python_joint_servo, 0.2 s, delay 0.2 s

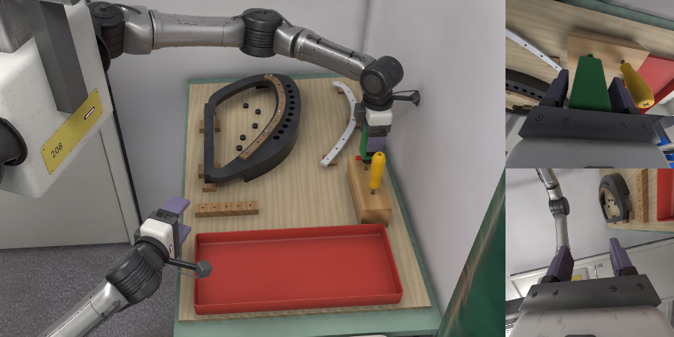R joints 15 44 -34 133 99 -43 43, 344 -69 243, 5 99 -14, -1 -14 -99, 60. L joints 75 39 -74 63 77 -91 44, 656 350 191, 0 0 -100, 38 -93 0, 64. Torso joints 359. Base. Camera 738 -718 1084, -25 68 -69, 95 33 -2
right.servo_j([0.258, 0.768, -0.589, 2.318, 1.736, -0.746, 0.746])
right.gripper.move(0.060)
left.servo_j([1.313, 0.676, -1.286, 1.093, 1.341, -1.583, 0.774])
left.gripper.move(0.064)
torso.move(0.359)
base.move(0.000, 0.000, 0.000)

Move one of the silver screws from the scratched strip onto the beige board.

right.servo_j([0.258, 0.769, -0.589, 2.320, 1.735, -0.746, 0.749])
left.servo_j([1.283, 0.827, -1.301, 1.454, 1.373, -1.599, 0.985])
left.gripper.move(0.024)
